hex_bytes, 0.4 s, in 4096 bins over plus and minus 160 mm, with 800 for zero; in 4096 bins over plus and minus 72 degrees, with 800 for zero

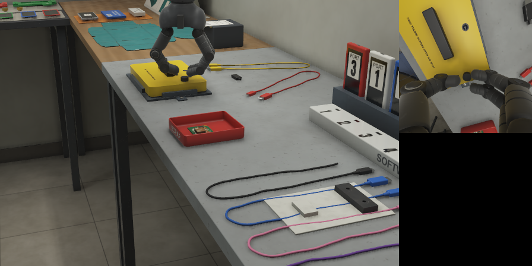R -43 375 1319, -1 100 0, 100 1 -8, 18, tips 0 -21 159, 15 20 160, -15 19 160. Base. Camera 1278, 0 37 93, 100 1 0

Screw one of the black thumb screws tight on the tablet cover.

8017F989D800800800F328008507FE8007BC7FE8007BC7FE800800800
